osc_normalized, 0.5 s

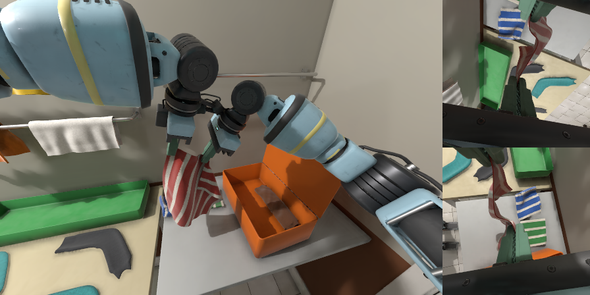R 569 12 1115, 16 52 -84, 94 18 29, 2. L 535 93 1165, 23 35 -91, -94 -17 -30, 2. Base. Head -5 29. Camera 200 -7 1349, 87 -7 -48, -8 -100 0

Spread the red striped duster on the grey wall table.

[-0.030, 0.096, -0.023, 0.292, 0.098, 0.084, 1.00, -0.035, 0.027, 0.082, 0.107, 0.069, 0.026, 0.90, 0.000, 0.000, 0.000, 0.000, 0.000]
